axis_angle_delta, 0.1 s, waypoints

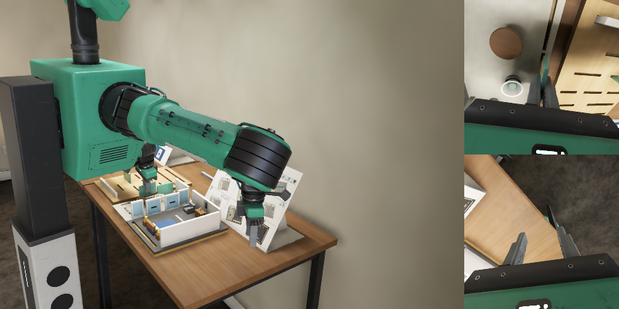R 321 -422 154, 0 0 -100, -61 -79 0, 52. L 359 222 69, 12 20 -97, 10 97 21, 5. Base. Camera -410 -1091 757, 65 68 -33, 73 -68 3

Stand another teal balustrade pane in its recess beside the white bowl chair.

right position: 0.0 0.1 0.0; rotation: 0.70 0.03 -0.71 0.7
left position: 0.1 0.0 -1.3; rotation: 0.01 -0.49 -0.87 0.5; gripper: 0.0
base: 0.1 0.0 0.0
